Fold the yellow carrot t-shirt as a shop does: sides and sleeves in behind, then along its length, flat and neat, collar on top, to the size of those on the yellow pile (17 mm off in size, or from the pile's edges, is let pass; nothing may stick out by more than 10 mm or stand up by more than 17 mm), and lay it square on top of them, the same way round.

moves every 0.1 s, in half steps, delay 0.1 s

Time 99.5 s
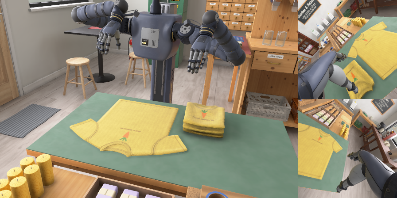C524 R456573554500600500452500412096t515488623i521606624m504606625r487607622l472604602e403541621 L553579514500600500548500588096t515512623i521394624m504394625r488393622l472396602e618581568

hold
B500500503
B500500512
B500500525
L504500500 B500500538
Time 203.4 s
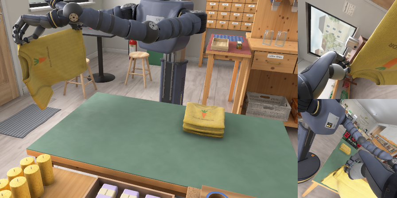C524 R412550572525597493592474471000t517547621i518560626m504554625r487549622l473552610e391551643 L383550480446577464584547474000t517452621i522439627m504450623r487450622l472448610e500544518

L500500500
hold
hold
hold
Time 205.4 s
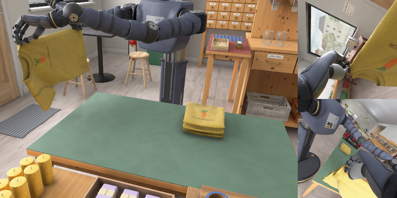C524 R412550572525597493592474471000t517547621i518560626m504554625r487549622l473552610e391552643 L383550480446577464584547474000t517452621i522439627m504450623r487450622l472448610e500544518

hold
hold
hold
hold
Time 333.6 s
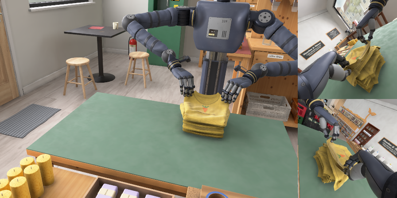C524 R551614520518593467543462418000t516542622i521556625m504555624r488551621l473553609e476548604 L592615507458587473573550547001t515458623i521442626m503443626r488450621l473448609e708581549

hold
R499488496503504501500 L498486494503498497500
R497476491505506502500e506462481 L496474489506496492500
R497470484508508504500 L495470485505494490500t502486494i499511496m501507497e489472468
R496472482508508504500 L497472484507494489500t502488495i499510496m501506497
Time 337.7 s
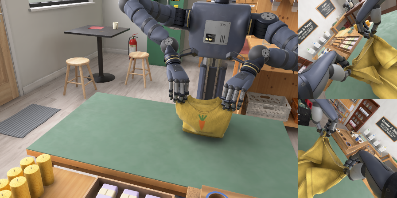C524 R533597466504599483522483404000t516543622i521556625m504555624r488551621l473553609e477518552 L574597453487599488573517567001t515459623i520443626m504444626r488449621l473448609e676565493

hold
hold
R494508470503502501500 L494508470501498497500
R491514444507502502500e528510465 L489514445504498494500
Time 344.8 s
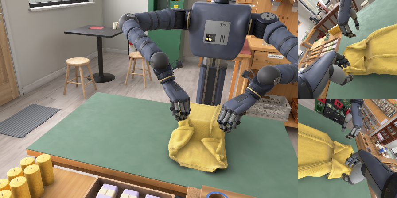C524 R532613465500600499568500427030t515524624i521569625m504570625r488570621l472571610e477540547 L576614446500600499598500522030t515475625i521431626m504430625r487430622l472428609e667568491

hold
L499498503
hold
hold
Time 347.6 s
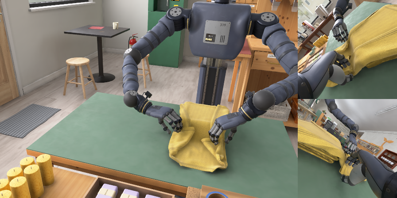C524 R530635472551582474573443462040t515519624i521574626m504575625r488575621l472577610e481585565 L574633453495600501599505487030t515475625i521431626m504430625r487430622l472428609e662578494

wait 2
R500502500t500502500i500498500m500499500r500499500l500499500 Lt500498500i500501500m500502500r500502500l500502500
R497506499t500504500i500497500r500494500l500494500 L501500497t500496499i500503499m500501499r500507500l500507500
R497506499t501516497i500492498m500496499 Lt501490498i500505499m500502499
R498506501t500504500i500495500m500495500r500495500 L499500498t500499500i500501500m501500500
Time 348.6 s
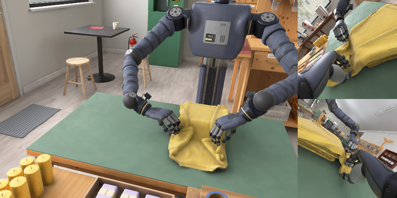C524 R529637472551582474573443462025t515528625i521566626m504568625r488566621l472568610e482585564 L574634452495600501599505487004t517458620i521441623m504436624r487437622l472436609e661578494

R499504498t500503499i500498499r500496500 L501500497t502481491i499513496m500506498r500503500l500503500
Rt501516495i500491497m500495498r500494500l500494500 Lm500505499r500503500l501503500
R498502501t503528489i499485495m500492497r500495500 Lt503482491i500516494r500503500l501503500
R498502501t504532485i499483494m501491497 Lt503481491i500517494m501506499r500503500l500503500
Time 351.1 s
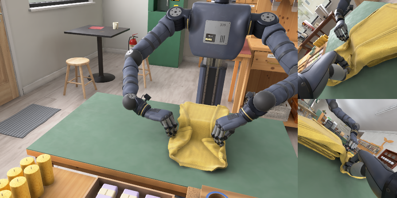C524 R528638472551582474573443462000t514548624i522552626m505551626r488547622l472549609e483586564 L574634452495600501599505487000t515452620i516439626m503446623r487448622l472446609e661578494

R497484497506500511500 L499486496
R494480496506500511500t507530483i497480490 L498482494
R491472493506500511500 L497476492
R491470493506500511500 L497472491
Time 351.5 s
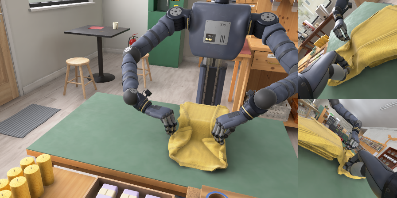C524 R527635471544587477577450460000t513551622i522550625m502550625r488547622l472549609e480582563 L574631451495600501599505487000t515452620i516439626m503446623r487448622l472446609e661577493

R490464491505500509500t503494502i499499500m502500500r500504500l500504500 L496468489e499480492
R491464493505500509500 L496470489
R492476496i499498499 L499480492
R497492499t501498500
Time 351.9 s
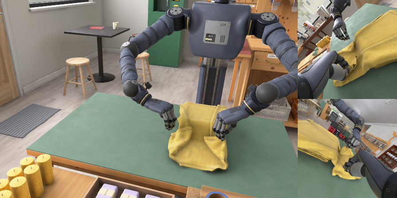C524 R525628469538590480580457458000t513548624i522553626m503550626r488550622l473552609e477576561 L573624448495600500599505487000t515452620i516439626m503446623r487448622l472446609e660574491

Rt501499499
Rt501498499i500497499
hold
Rm499500500
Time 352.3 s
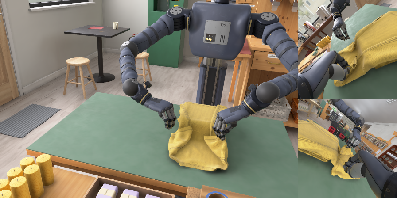C524 R525627469538590481580457458000t514547622i522552626m504550625r488551622l472553609e477575561 L573624448495600501599505487000t515452620i516439626m503446623r487448622l472446609e660574491

hold
R506500500497500499500t500497500i501500500m499502501r500502500l500502501
R515500499496500495500t500494501i500502501m499504501r500503500l500503500
R519502500495500491500t500486501i501512502m499511502r500508500l500507500
R518502498495500491500t500492501i500506501m499505500r500503500l500503500
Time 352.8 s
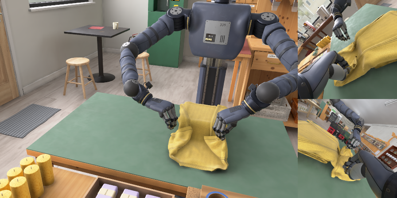C524 R527627469540589479579455459000t513542623i523554627m502553626r488553622l472555609e477576561 L573624448495600501599505487000t515452620i516439626m503446623r487448622l472446609e660574491

R516502498497500491500t500489501i500510500m500510500r500509500l500507500
R515502499497500491500t501498501i499504500m501501500r500502500l500503500
R513502500495500491500t501492500i499508498m500508500r500507500l500508500
R513502500495500491500t501499500i499500498m501501499r500501500l500503500
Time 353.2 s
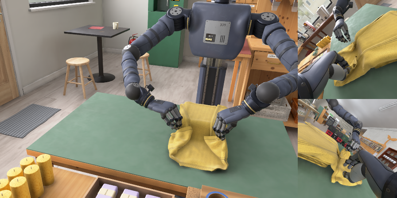C524 R531628469546585476576448461014t514532624i522562627m502561627r487560622l472562609e479580562 L573624448495600501599505487000t515452620i516439626m503446623r487448622l472446609e660574491

R510502499495500491500t500493500i500507499m501508499r500509500l500509500
R506504500495500491500t500498501i500502500m501502500r500503500l500503500
R504504501495500491500t501493501i499508500m501507500r500509500l500508500
R503504501497500491500t501495500
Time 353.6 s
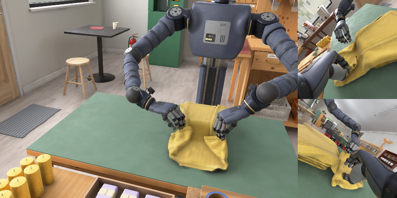C524 R533628468552581473572442463025t514527624i522567626m503567626r487567622l472569609e481583563 L573624448495600501599505487000t515452620i516439626m503446623r487448622l472446609e660574491

R503508501498500494500
R500514500r500501500
R500522500
R500526500
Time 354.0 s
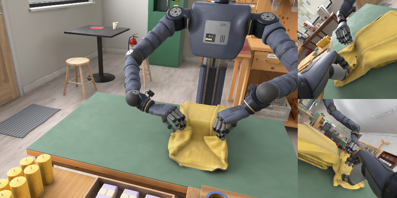C524 R533631468554579472570439464035t515522624i521572626m504572626r487572622l472574609e483586563 L573624448495600501599505487000t515452620i516439626m503446623r487448622l472446609e660574491

R500524500
R500518500
R496512499501498504500
R491506499503494508500
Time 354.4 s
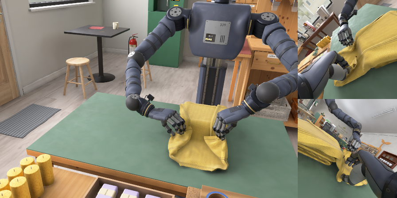C524 R533635468554579472570439464035t515522624i521572626m504572626r487572622l472574609e486588562 L573624448495600501599505487000t515452620i516439626m503446623r487448622l472446609e660574491

R485500501506494511500
R479500501506494511500
R477500502504494511500
R481500500505494513500
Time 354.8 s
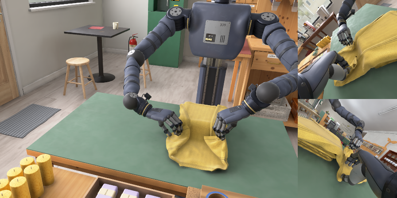C524 R529636469549584477576446465035t515522624i521572626m504572626r487572622l472574609e485585559 L573624448495600501599505487000t515452620i516439626m503446623r487448622l472446609e660574491

R485502501508494516500
R491500499510496522500
R496502499511496526500
R496502499509496526500
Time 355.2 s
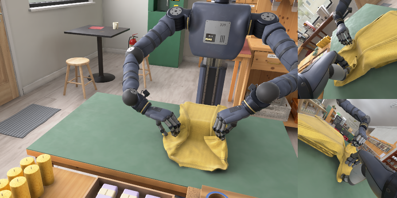C524 R526637469538591484584459465035t515522624i521572626m504572626r487572622l472574609e484581557 L573624448495600501599505487000t515452620i516439626m503446623r487448622l472446609e660574491

R497502499509498526500
R497504499509498526500
R497504499509496526500
R501506497511496524500
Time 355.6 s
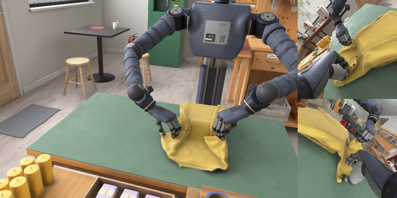C524 R524638469519598492591479465035t515522624i521572626m504572626r487572622l472574609e483575553 L573624448495600501599505487000t515452620i516439626m503446623r487448622l472446609e660574491

R503506497511496524500
R503506497509496526500
R500504500507498519500
hold
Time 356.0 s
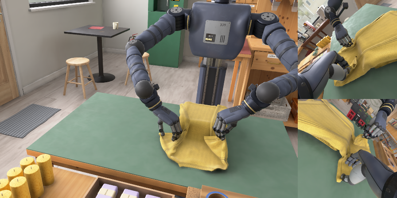C524 R524639469501600499594499467035t515522624i521572626m504572626r487572622l472574609e485570548 L573624448495600501599505487000t515452620i516439626m503446623r487448622l472446609e660574491

hold
hold
R500504500i501499499
Ri500498499r500497500l500497500
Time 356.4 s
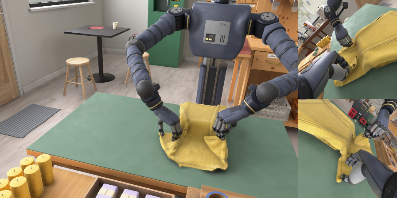C524 R524639469500600500594500467035t515522624i521572626m504572626r487572622l472574609e485569547 L573624448495600501599505487000t515452620i516439626m503446623r487448622l472446609e660574491

R500504500t501507499i500495499m500497499r500493500l500493500
Rt501516497i500491499m500495499
Rt502523493i500488497m500494498
Rt502522493i500487497m500493499r500497500l500498500
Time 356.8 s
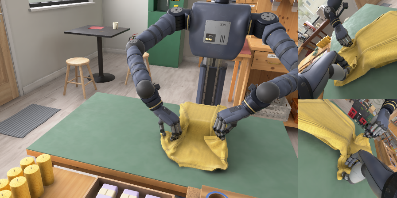C524 R524640469500600500594500467019t516533622i521565624m504568624r487566622l472568609e485569547 L573624448495600501599505487000t515452620i516439626m503446623r487448622l472446609e660574491

Rt501512496i499492498r500497500l500497500
Rt500505499m500496499r500496500l500496500
R498500501t500502500i500495499m500497500r500496500l500495500
Rr500496500
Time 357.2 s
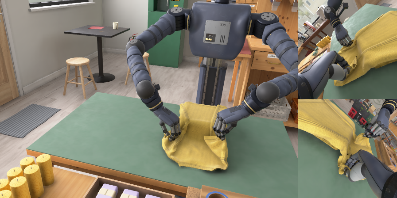C524 R524640469500600500594500467001t516544619i520559623m504562623r487563622l472565609e485570547 L573624448495600501599505487000t515452620i516439626m503446623r487448622l472446609e660574491

R498500501t500503500i500494499m500498500l501497500
Rt500506498i499493498m500497499r500497500l501498500
R498500501t501510496i499491497m500496499l500498500
Rt501514494i500488496m500495499r500498500l500498500
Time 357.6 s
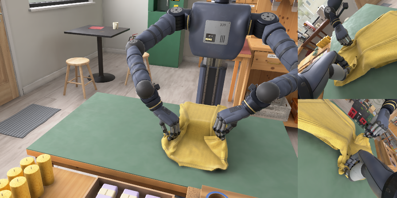C524 R524640469500600500594500467000t516544620i521559624m504560623r487558622l473560609e485569548 L573624448495600501599505487000t515452620i516439626m503446623r487448622l472446609e660574491

R498502501t503519490i500485494m501494498
R498502501t503521490i499483494m501493498r500498500l500498500
Rt502521489
R498502501t502522489i499482493m500493498r500498500l500498500
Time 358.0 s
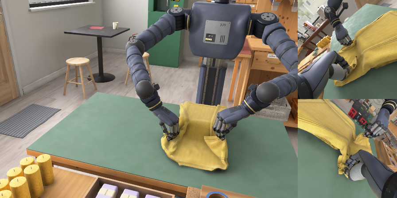C524 R523640469500600500594500467000t517545620i521559624m504557623r487556622l472558609e485569548 L573624448495600501599505487000t515452620i516439626m503446623r487448622l472446609e660574491

Rt503523488i500480492m500492497r500498500l500498500
Rr500498500l500498500
Rt502524488m500492497r500498500l500498500
Ri496480492
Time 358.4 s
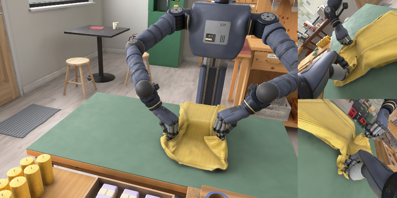C524 R523639469500600500594500467000t518546620i524559625m504555623r487553622l472555609e485569548 L573624448495600501599505487000t515452620i516439626m503446623r487448622l472446609e660574491

Rr500499500l500499500
Rt502524487i497478491m501493497r500498500l500498500
R498500501
R498496501
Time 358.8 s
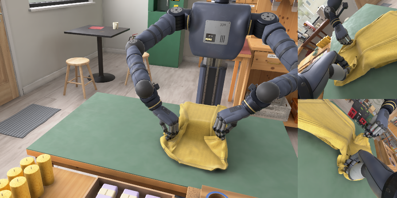C524 R523639469500600500594500467000t518547621i527557625m504554624r487551622l472553609e485569548 L573624448495600501599505487000t515452620i516439626m503446623r487448622l472446609e660574491

R497486499t502523487i491482492m501492496r500499500
R497476497i490484493l500499500
R494468496i493482492
R494464494i498478490e492478496
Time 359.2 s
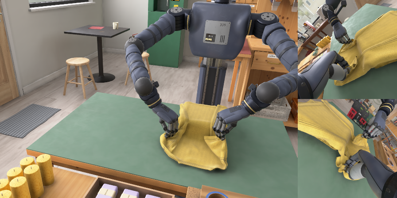C524 R522636469500600500594500467000t516549620i521558626m504555624r487550622l472552609e484568548 L573624448495600501599505487000t515452620i516439626m503446623r487448622l472446609e660574491

R492460494e490474497
R492460494m500490496
R495474498
Rr500499500
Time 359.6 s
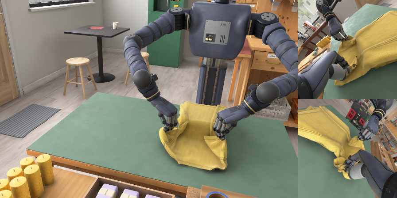C524 R521628467500600500594500467000t517549620i524558626m504555625r487550622l472552609e482563547 L573624448495600501599505487000t515452620i516439626m503446623r487448622l472446609e660574491

hold
Rt503522487i495478490
hold
hold
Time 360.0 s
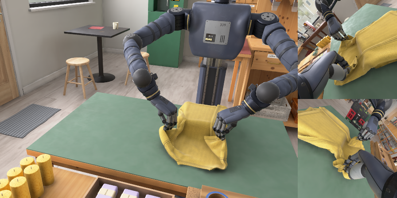C524 R521627467500600500594500467000t517549620i526557626m504554625r487549622l472552609e482563547 L573624448495600501599505487000t515452620i516439626m503446623r487448622l472446609e660574491

hold
Ri493480491l500499500
hold
hold
R500498500t502523487
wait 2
R500500500m501491496r500499500
hold
Ri493480491
hold
